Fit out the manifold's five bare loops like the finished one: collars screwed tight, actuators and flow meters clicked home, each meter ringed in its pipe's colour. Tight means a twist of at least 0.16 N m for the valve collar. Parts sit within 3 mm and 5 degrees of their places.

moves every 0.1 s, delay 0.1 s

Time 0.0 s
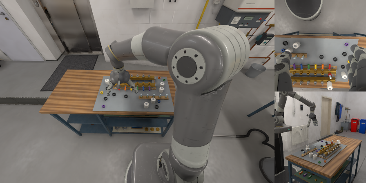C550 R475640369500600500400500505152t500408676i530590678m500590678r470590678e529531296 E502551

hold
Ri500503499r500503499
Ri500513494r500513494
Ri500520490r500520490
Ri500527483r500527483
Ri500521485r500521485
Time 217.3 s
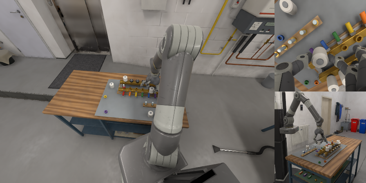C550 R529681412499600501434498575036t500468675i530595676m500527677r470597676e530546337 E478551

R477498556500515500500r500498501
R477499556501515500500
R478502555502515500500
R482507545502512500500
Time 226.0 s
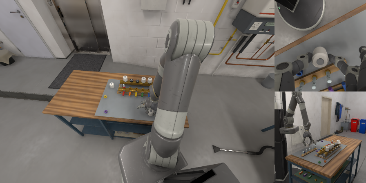C550 R528699360498600502419497559036t500469675i530606671m500528677r470608670e532537324 E478551

Ri500495502
Rt500522493i500498501
R500494501i500497501
R500484501i500496502
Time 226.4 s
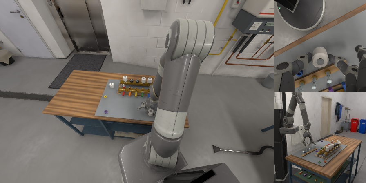C550 R528699360498600501419497559036t500469675i530601674m500528677r470602674e532537323 E478551

R497475510500502500500
R492468525499505500500i500496501m500467487
R486471541499507500500
R483480551500508500500
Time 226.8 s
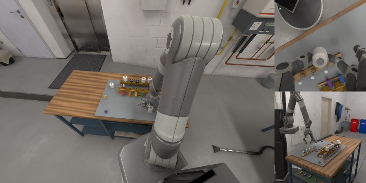C550 R525687368498600501422497563036t500469675i530595676m500528677r470601674e529533316 E478551

R483488556500509500500
R482492557500510500500
R482494556500510500500
R482496556500510500500
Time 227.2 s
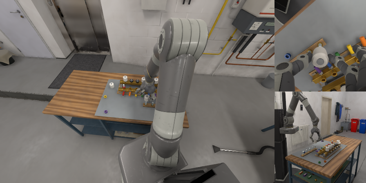C550 R518682392498600501432498574036t500469675i530594676m500528677r470601674e525539328 E478551

R482497557501510500500
R482497557501509500500
R482497556501509501500
R482499556501510501500
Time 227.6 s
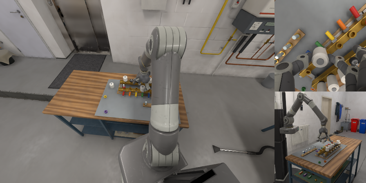C550 R510680417498600501444499583036t500469675i530594676m500528677r470601674e521550343 E478551

R483501556501510500500
R482503555502509500500
R485507545502507500500
R491512528501505500500
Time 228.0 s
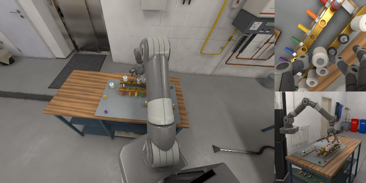C550 R502681441498600501457498590036t500469675i530594676m500528677r470601674e515566356 E478551

R496511513
R500505505
hold
hold
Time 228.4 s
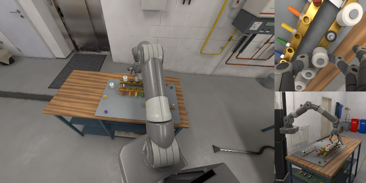C550 R501685447499600501460498592036t500469675i530594676m500528677r470601674e514570359 E478551

R500499500501500500500
hold
R500500499
hold
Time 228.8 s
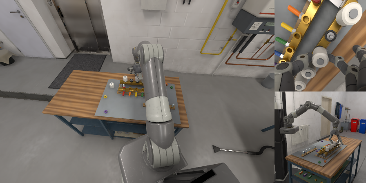C550 R501685447499600502460497591036t500469675i530594676m500528677r470601674e514570359 E478551

R500501500
R500502500
R500504499
R500505499
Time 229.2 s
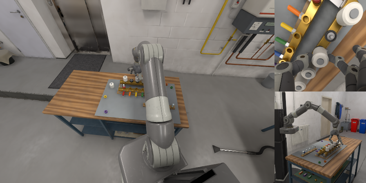C550 R501686447499600502460497591036t500469675i530594676m500528677r470601674e514570359 E478551

R500505500
R500505500
R500505500
R500506500
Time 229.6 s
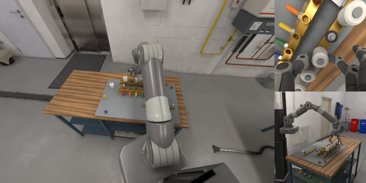C550 R501688447499600502460497591036t500469675i530594676m500528677r470601674e514571360 E478551

R500508500
R500510500
R500512499500500500500
R500501501
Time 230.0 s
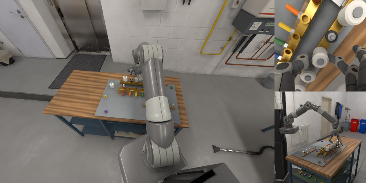C550 R500688448498600503460497591036t500469675i530594676m500528677r470601674e514571360 E478551

hold
R500501500
hold
hold
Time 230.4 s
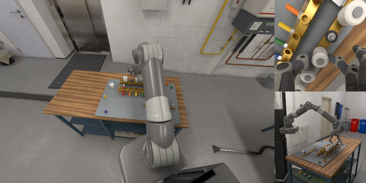C550 R501688447499600503460497591036t500469675i530594676m500528677r470601674e514571360 E478551

hold
R500498499
R500497499
R500497500
Rt500521493m500468487
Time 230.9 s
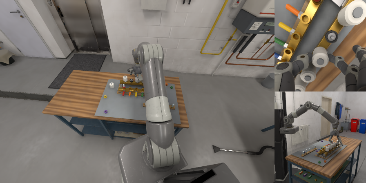C550 R501688447498600503460497591036t500469675i530594676m500528678r470601674e514571359 E478551

hold
Rt500520493m500469488
Rt500519494m500471489
R500499499t500516495m500475491
R500500499t500512497m500482494r500505497
R500501499t500504499m500493498r500502499
Rt500499500m500501500r500501500
Rt500498500m500501500r500499500
Rt500497500m500502500
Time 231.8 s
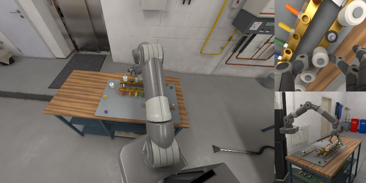C550 R501688447498600503460497591040t500467675i530594676m500531678r470601674e514571359 E478551

Rt500496500m500503500r500497502
Rt500492500i500514493m500508500r500510494
Rt500494500i500520489r500515490
Rm500504500r500518487
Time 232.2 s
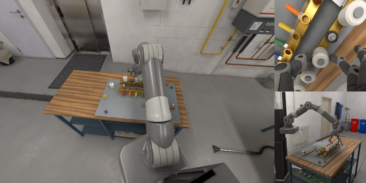C550 R501688447498600503460497591053t500461675i530606670m500537678r470608670e514571359 E478551

R500493500t500497500i500514490m500502500
R499481500i500511492r500506495
R488471500i500509493r500505495
R469467499i500505496r500505496
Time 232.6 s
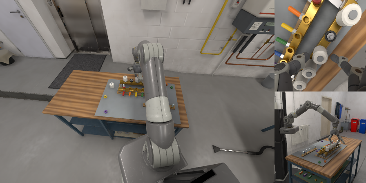C550 R498681447498600503460497592057t500459675i530622659m500539678r470618663e513568357 E478551

R451476498i500503498r500508493
R440493498r500505496
R437507498r500504497
R436513498
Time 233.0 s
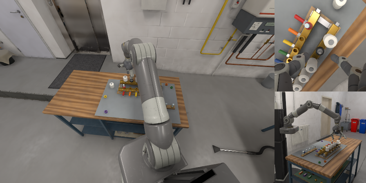C550 R474676446499600502460497592057t500458675i530624658m500539678r470624658e502570356 E478551

R436514498
R437516497i500502498
R439520497
R440524498
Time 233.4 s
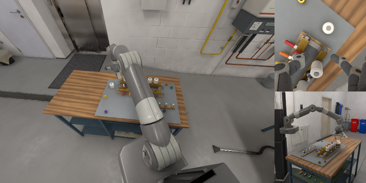C550 R446683445499600502460498592057t500458675i530623659m500539678r470624658e487583359 E478551

R453527499
R474528499
R491521500500501501500
R499509501
